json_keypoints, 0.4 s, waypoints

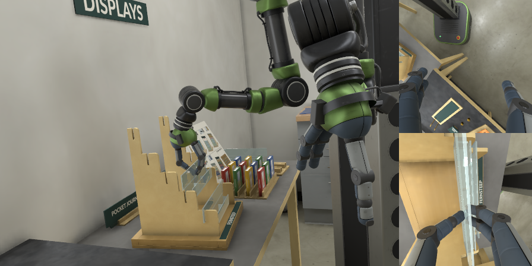R 370 -213 197, -21 9 -97, -87 43 23, 0, tips 0 -8 144, 12 7 146, -12 7 146. L 281 462 326, 0 -26 -97, -1 97 -26, 126, tips 0 75 145, 12 -74 147, -12 -74 147. Base. Camera 559 921 504, -19 -97 -16, -97 21 -11
{"right": {"points": [395.1, -224.0, 314.1, 378.2, -217.4, 195.1, 360.8, -208.7, 199.7], "thumb": [0.0, -8.3, 144.1], "index": [11.5, 7.4, 145.7], "middle": [-11.5, 6.9, 145.9]}, "left": {"points": [281.2, 493.4, 441.4, 281.1, 532.6, 306.5, 281.8, 391.6, 344.6], "thumb": [0.0, 75.2, 145.4], "index": [11.5, -74.1, 146.5], "middle": [-11.5, -74.1, 146.5]}, "base": [0.0, 0.0, 0.000]}

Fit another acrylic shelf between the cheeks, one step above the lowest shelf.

{"right": {"points": [397.0, -220.0, 289.0, 378.2, -217.5, 170.1, 360.8, -208.6, 174.7], "thumb": [0.0, 9.8, 135.0], "index": [11.5, -7.4, 138.7], "middle": [-11.5, -8.2, 138.2]}, "left": {"points": [280.9, 493.1, 441.4, 281.3, 532.7, 306.6, 281.9, 391.5, 344.4]}, "base": [-0.3, 0.1, 0.000]}
